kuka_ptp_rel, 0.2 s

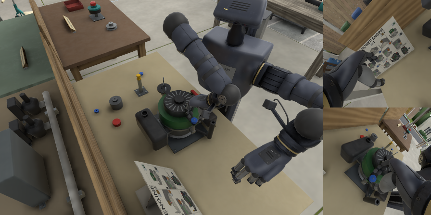R joints 136 -12 -116 90 136 -100 172, 379 33 975, 1 0 -100, -5 -100 0, 33, tips 15 23 124, 24 70 125, 6 71 125, -10 41 64, -22 39 58. L joints 123 67 -95 102 100 -75 13, 521 300 1072, 0 0 -100, -91 42 0, 58, tips 15 -10 125, 24 -83 126, 6 -83 125, -10 -40 66, -22 -39 60. Torso joints 569. Base. Camera 837 272 1639, -47 -44 -76, -65 76 -4

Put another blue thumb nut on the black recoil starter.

R: PTP_REL {A1 -0.90, A2 1.64, A3 3.34, A4 -0.55, A5 -2.12, A6 -3.57, A7 -0.10}
R: GRIP(32.9)
R: SET_ring({ring_x 0.8, ring_y -0.2, ring_z 1.1})
R: SET_little({little_x 0.9, little_y 0.0, little_z 0.9})
L: PTP_REL {A1 0.03, A2 0.00, A3 0.02, A4 -0.08, A5 0.05, A6 -0.05, A7 -0.07}
